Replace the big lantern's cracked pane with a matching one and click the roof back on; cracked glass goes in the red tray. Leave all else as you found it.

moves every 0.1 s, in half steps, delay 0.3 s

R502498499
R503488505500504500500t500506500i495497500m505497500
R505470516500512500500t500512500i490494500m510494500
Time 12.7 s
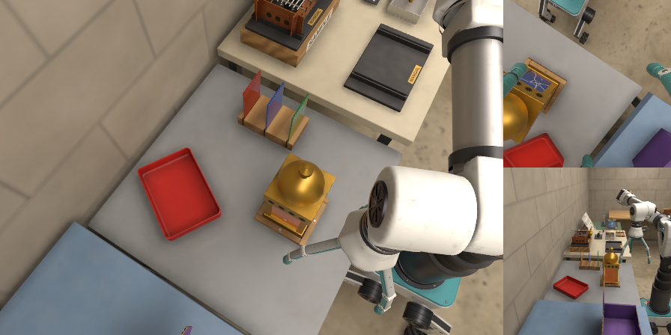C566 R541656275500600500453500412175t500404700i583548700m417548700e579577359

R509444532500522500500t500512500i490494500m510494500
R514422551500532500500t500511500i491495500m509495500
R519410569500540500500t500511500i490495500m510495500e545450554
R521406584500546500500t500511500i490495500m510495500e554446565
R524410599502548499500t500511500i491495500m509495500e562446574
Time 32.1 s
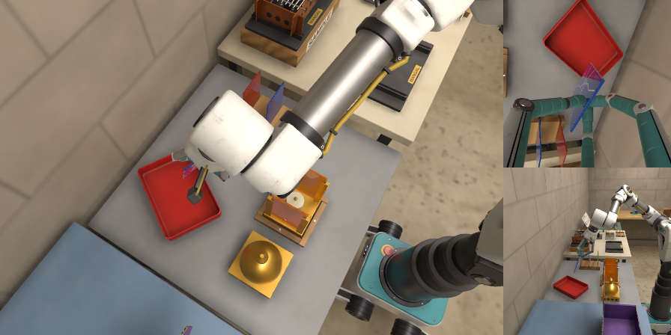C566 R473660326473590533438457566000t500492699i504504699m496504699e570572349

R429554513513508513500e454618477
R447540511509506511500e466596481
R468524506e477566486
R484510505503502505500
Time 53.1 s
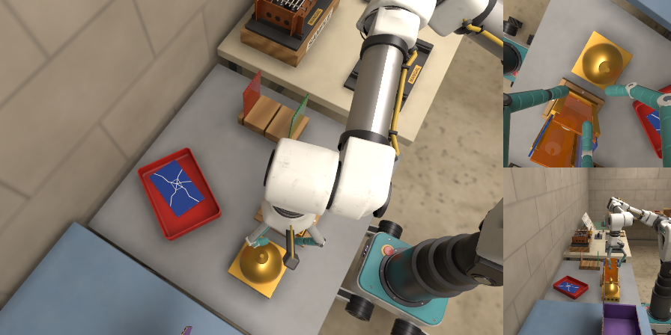C566 R514671289501600500414500551057t500465699i530517699m470517700e563592365

hold
R498504494
hold
hold
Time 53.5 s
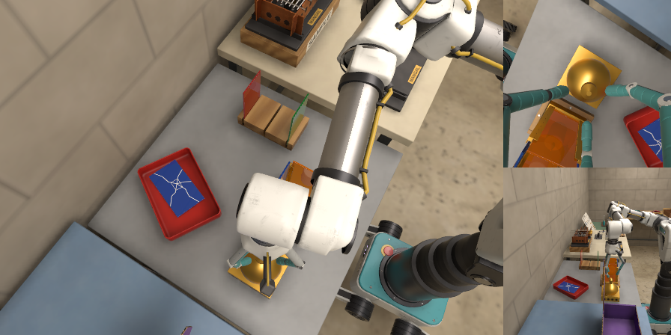C566 R507678282500600500414500551058t500465699i531518699m469517700e559597357

hold
R502516499500502500500t500502500i498499500m503499500e499504498
R502534499t500508500i493496500m507496500
R503554498t500511500i490494500m510494500
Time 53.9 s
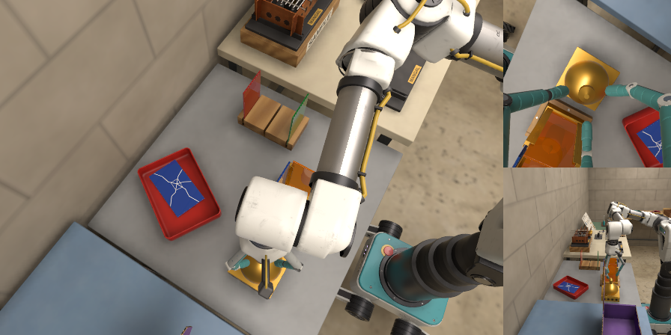C566 R506679281500600500414500551058t500465699i531518699m469517700e558597357

R503564498t500511500i490494500m510494500
R502560499t500511500i490494500m510494500
R502550499t500511500i490494500m510494500
R502532499t500503500i496498499m504498499
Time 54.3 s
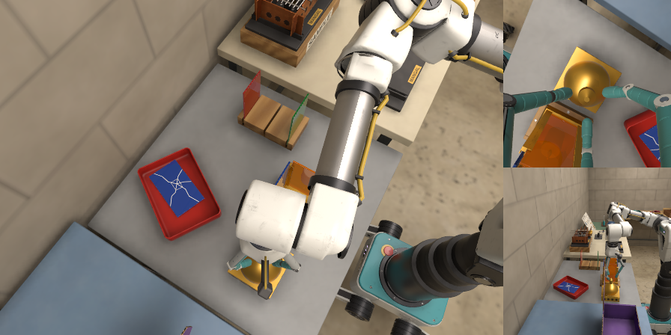C566 R507683281500600500414500551043t500472699i525514699m476514700e558598356

Rt500507497i490494496m511494495
R502506499t500515495i481489493m519489492
Rt500517494i480489492m520489492
Ri482490493
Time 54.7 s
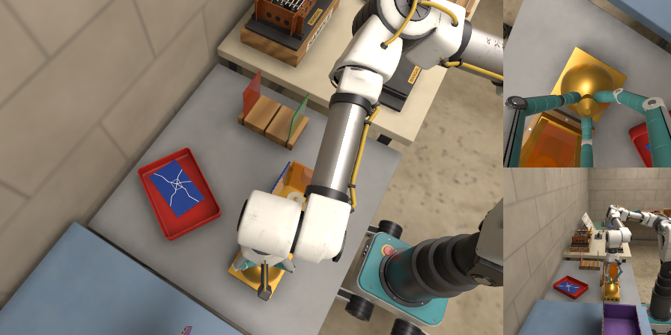C566 R507691281500600500414500551019t500484699i514508699m487507700e557603357

Rt500513496m518490493
Ri482489493
hold
hold
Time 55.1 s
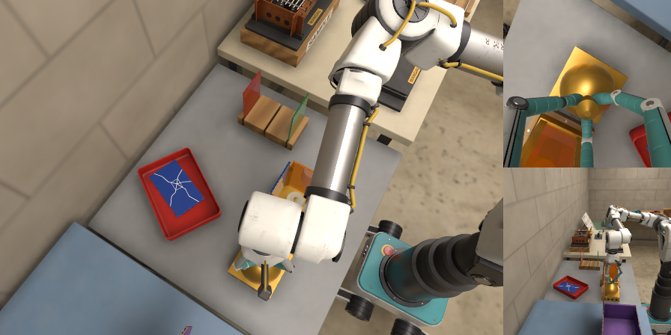C566 R507692281499600500414499551011t500488698i510506698m490505698e557603357

R501480497
R501456497
R501420497e511460498
R502388499501500502500e517444496
R502364499e520436494
R503350498502500503500e523432492
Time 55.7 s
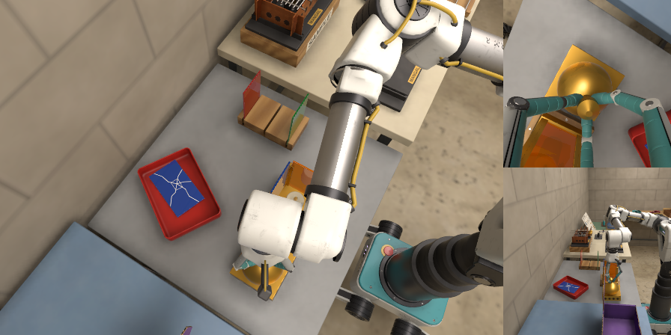C566 R507689281500600500414500551011t500488698i511506698m490505698e557603357

R503344498e525432486
R507342503502500503500e527430487
R518348520e533432503
R530362542504498502500e541436526
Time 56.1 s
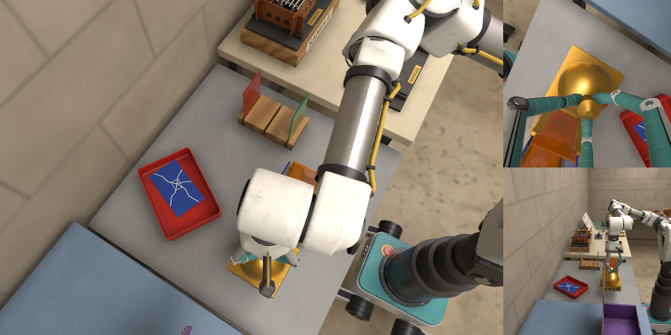C566 R506669281498600501414498551011t500488698i511506698m490505698e560593356

R550394573504498502500i481489491m518491492e550448565
R564428599502500503500e557462599
R575462618502500503500e564480623
R580486627502500503500e570490629
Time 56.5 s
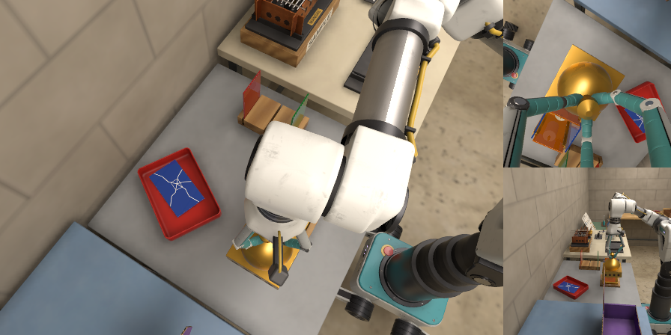C566 R509647285497600502414496551011t500488698i511506698m490505698e565582357

R577506622
R570522607503500501500
R549534575503500501500
R530538542
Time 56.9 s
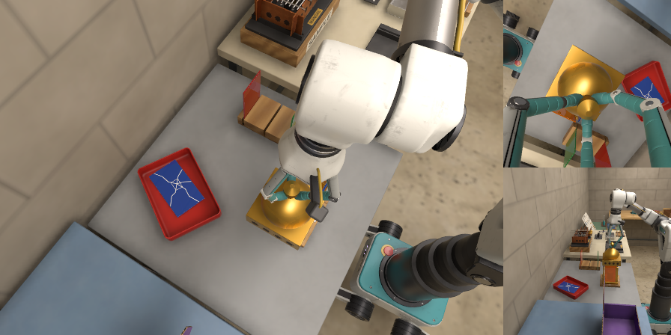C566 R519641303494600503414494551011t500488698i511506698m491506698e575577374

R513530516
R506516501
Rt500512496m519492492
hold
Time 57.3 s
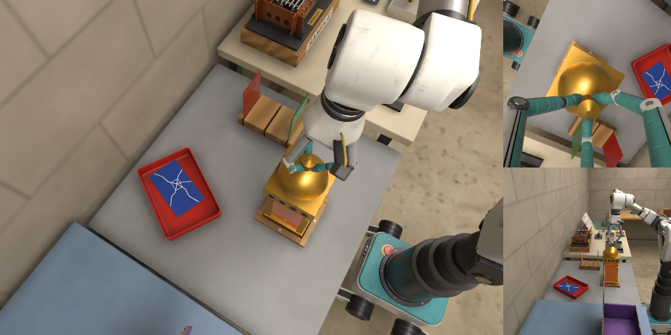C566 R527646316493600503414492551011t500488698i511506698m491506698e582579388

hold
hold
R499500498
R500504500
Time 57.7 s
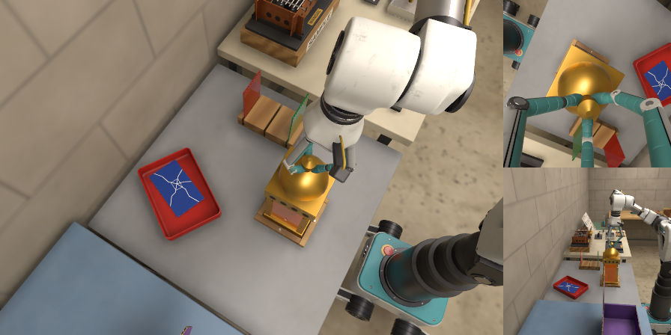C566 R527648316493600504414493551011t500488698i511506698m491506698e582580389

R500508500
R500510500
R501512497
R501512497
R502512496i480489491
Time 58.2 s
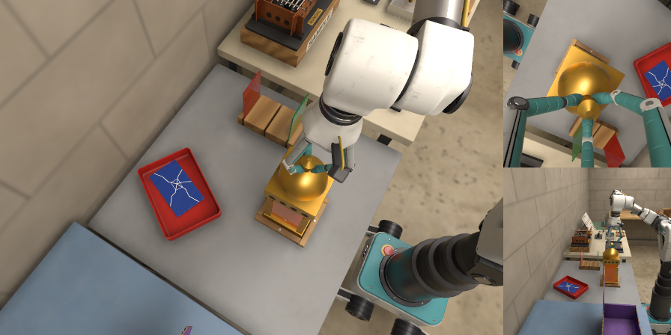C566 R527649316494600504414493551011t500488698i511506698m491506698e582581389

R502512496
R502510496
R501510497
R501510497
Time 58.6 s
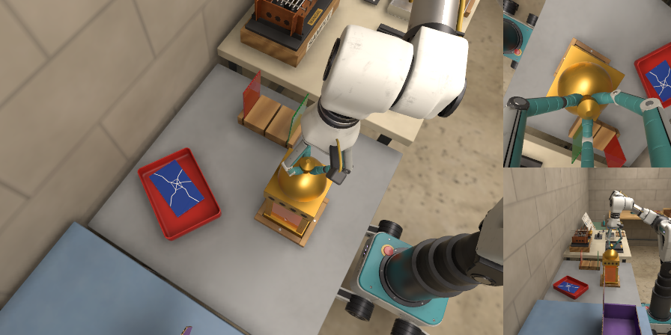C566 R527651316494600504414493551011t500488698i511506698m491506698e582582390

R501512497
R501512497
R501512497
R502512496
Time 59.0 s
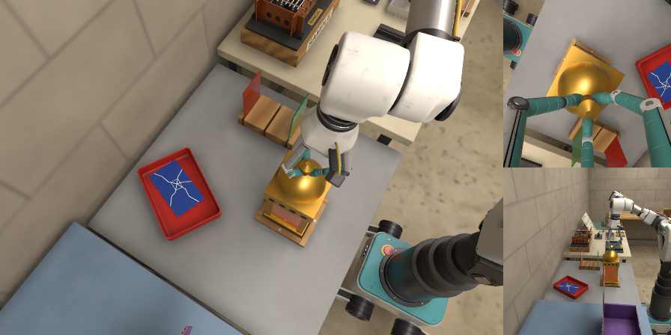C566 R527653316494600504414493551011t500488698i511506698m491506698e581583390

R502510496
R502506496
R501502497
hold
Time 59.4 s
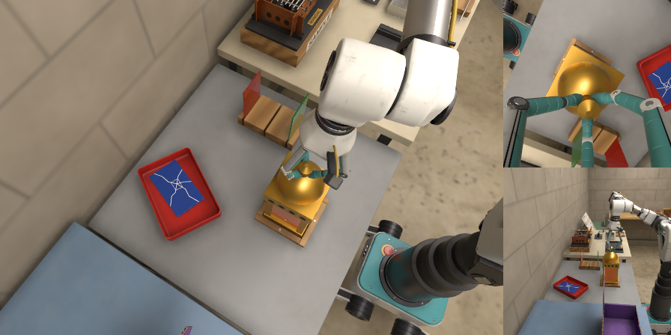C566 R527656316494600504414493551011t500488698i511506698m491506698e581584390

Rt500511497i479489491
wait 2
R501502497
R501506497
R501512497
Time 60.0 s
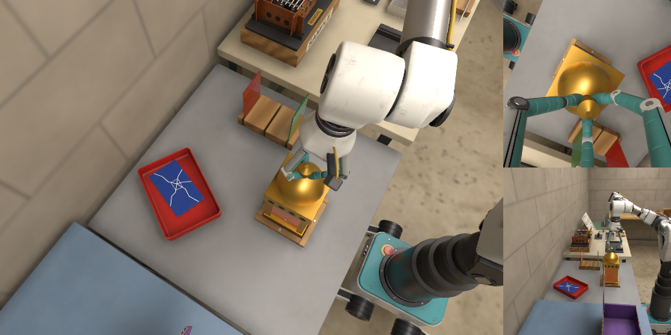C566 R527656316493600504414493551011t500488698i510506698m491506698e581584391

R501516497
R501520497
R501524497
R501524497i481489491m516489493
R501524497
R501528497t500513495i484489493
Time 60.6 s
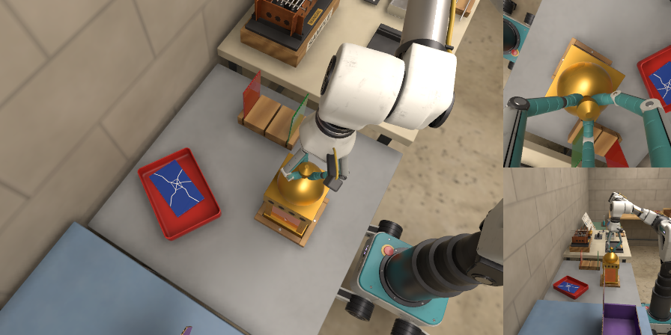C566 R527657316493600504414492551010t500488698i509507698m493507697e581585391

R501530497
R501530497
R501532497501500497500
hold
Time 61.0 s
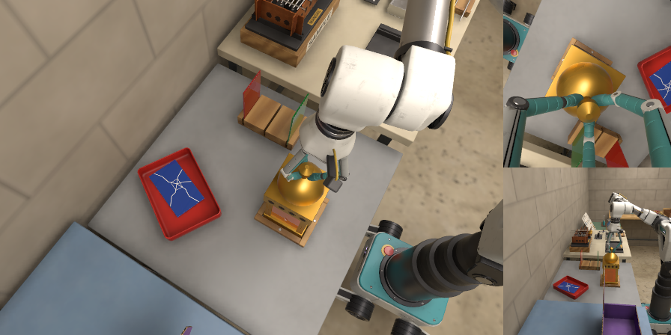C566 R527658316493600503414492551010t500488697i509508697m493508697e580586391

hold
R499532498
hold
R498498497500500500500
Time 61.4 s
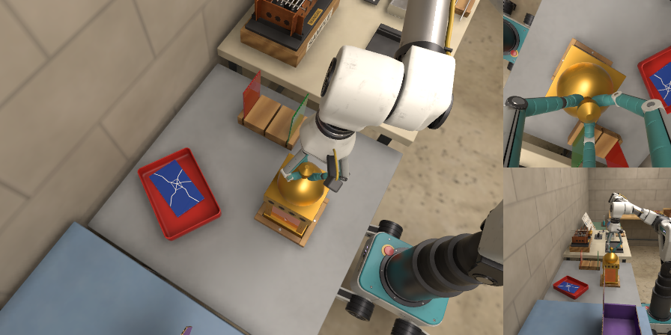C566 R527658316493600503414492551010t500488696i509508697m493508697e580586391

R498498497502500499500
hold
R501500494
hold
hold
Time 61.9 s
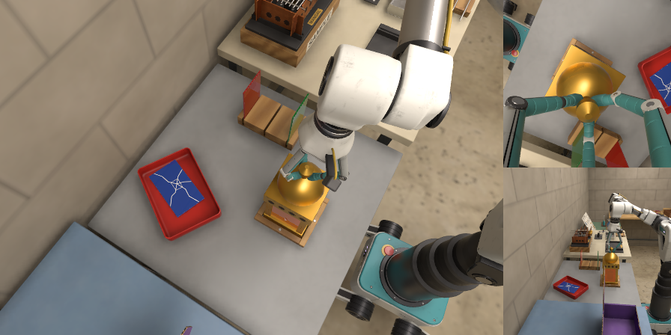C566 R527658316494600503414493551010t500487697i509507697m493507697e580586391

R501496494
R501492494
R501490494
R501490494
R501490494
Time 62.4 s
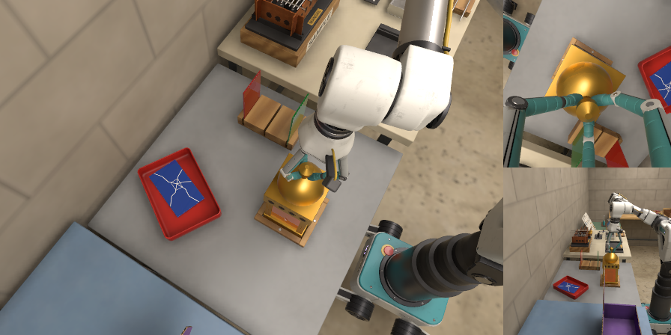C566 R527658316494600504414493551010t500487697i509507697m493507697e580586391

R501490494500500500500
hold
hold
hold
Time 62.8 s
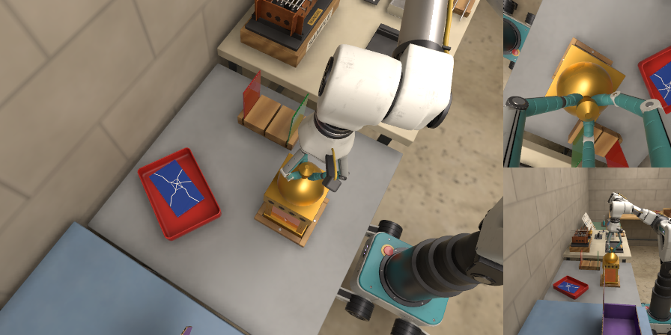C566 R527658316494600504414493551010t500487698i509507698m493507698e580585391

Rt500507498i492495497m508494497
R501490494t500499500i500499500m500499500
R501488494i501500500m499500500
R502488496t500498500i502501500m499501500
Rt500498500i502501500m499500499
R502492499t500497500i502501500m499500499
Rt500491500i510505500m490504499
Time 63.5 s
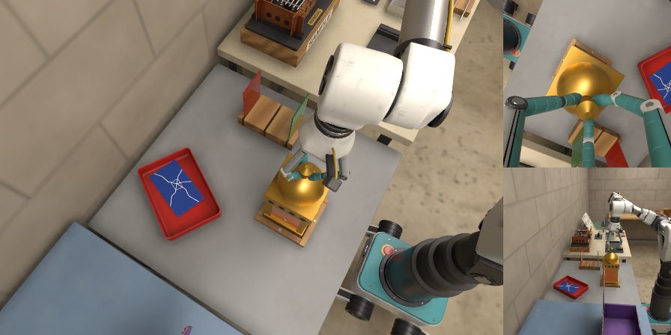C566 R527657316494600503414493551014t500486698i510508698m490508699e580585390

R501488497t500485501i518508500m482508500
R501472497498500497500t500481501i521510500m476511500
R502450496497500492500t500481501i517509501m482509501
R512424492495500489500t500484501i512507501m487507501
